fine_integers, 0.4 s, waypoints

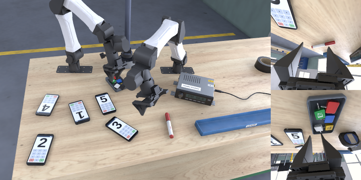R 220 -74 60, 33 24 -91, -61 79 -1, 31. L 447 73 80, 33 35 -88, -72 69 0, 75. Camera 1097 -57 765, -74 8 -66, 6 100 6
22019,-7408,5992,-8791,25907,1742,3093,44699,7290,7952,-10439,24603,2694,7500

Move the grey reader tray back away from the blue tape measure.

21761,-9017,5237,-6969,26073,1489,3094,44806,7624,7958,-10439,24602,2694,7500
